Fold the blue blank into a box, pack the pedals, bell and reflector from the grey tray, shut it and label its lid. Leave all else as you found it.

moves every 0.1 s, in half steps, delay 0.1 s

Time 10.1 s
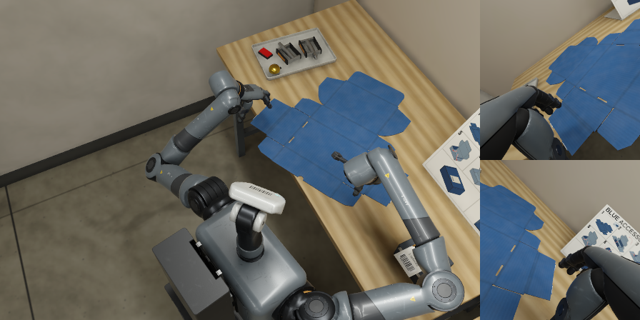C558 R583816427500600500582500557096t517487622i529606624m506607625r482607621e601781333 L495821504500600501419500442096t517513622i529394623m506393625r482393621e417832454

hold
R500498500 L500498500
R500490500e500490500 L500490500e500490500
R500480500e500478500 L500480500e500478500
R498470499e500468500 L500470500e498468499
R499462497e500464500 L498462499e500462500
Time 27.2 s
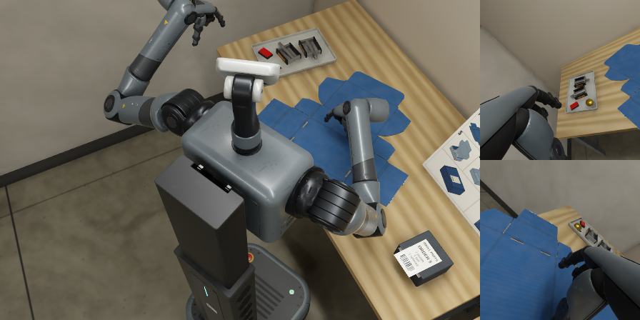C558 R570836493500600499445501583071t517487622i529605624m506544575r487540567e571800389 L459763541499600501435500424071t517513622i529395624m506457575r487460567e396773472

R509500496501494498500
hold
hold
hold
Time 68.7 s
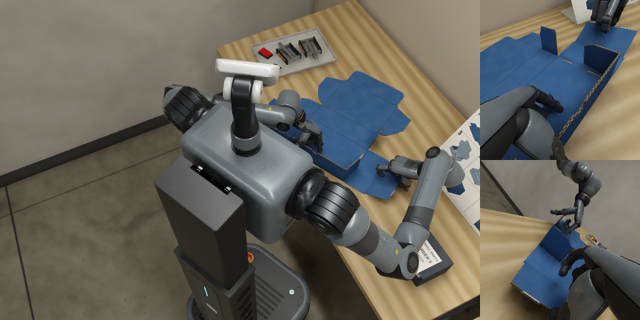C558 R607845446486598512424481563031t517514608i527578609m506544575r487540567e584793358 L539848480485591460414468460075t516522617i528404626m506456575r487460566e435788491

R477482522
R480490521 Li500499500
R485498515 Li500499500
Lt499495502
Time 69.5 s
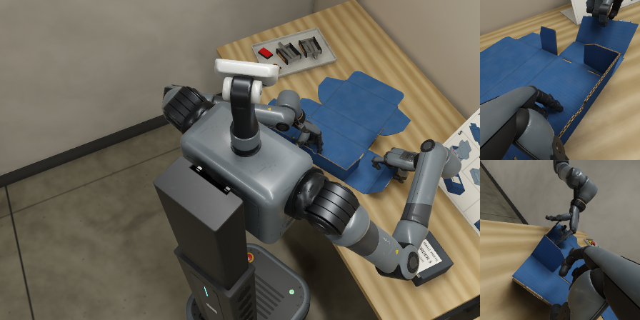C558 R603839449486598512424481562028t518517607i527578609m506544575r487540567e584793358 L539849480485591460414468460076t517522617i528403626m506456575r487460566e435788491

R512514495
R528520481501498503500 Lt498495502
R540534472t500499500
R543550471499500502500
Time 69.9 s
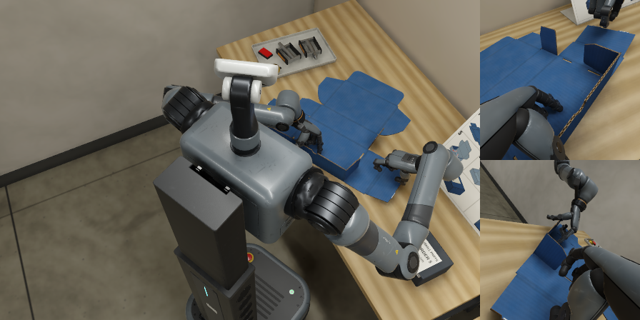C558 R605841447485598512424481562029t517516608i527578609m506544575r487540567e584793358 L539849480485590460414468460076t517522617i528402626m506456575r487460566e435788491

R528562481 Li500498499
R512564495
R494544511 Lt497495502i500499500
R478518524
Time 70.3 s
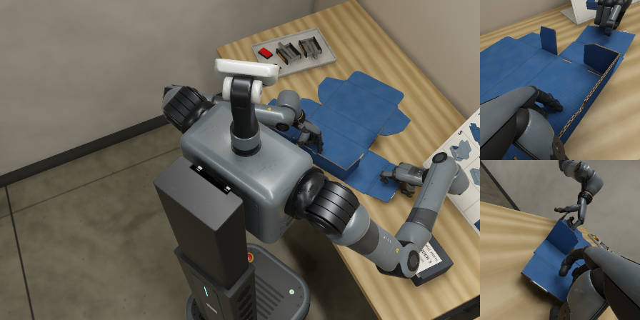C558 R611852442484598512424480562030t517515608i527578609m506544575r487540567e584793359 L539849480485591460414468460076t516522617i528402625m506456575r487460566e435788491

R470494529 L492530498i500500501
R470478529500502500500 Lt498495502
R476452528500506500500
R480432525500510500500 Li500498499
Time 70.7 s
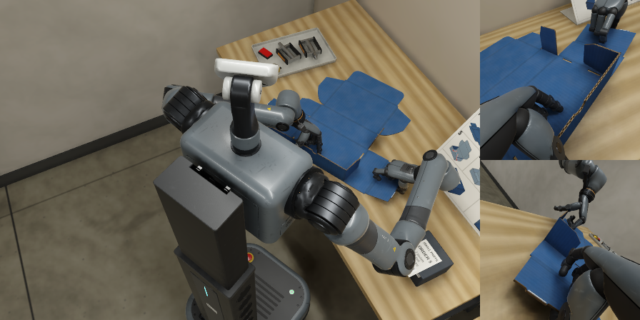C558 R605852447484598512424480562030t517515608i527578609m506544575r487540567e582795360 L539849480485590460414468460075t516522617i528403626m506456575r487460566e435788491

R477422526501510503500 Li500497499
R471422532503510506500 Li501495498
R465430540503510506500 Li501494498
R456440544504510505500
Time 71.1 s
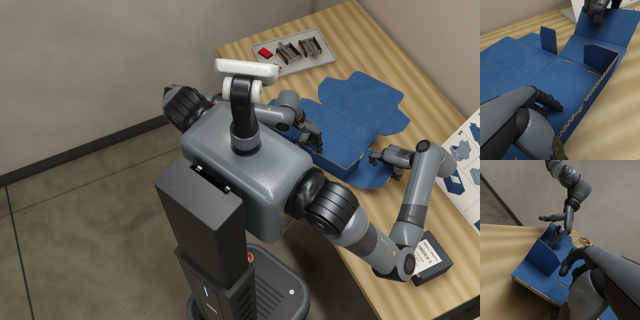C558 R600836452484598515429478567030t517515608i527578609m506544575r487540567e582795357 L539848480485591460414468460076t516522617i528403626m506456575r487460566e435788491

R448448549506510506500
R446456553507510508500
R443466555509510509500 Li500496499
R440478556510510510500
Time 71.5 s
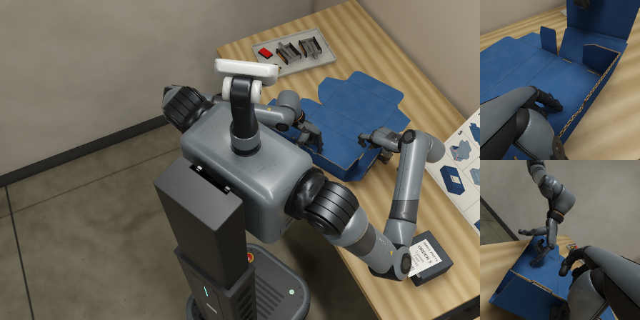C558 R588823462481596520436473571030t517515608i527578609m506544575r487540567e580797359 L539848480485591460414468460076t516522617i528402625m506456575r487460566e435788491

R437490557512510511500 Li500497499
R439502558516508513500
R444520554518506517500
R450534546520502518500 Li500498500
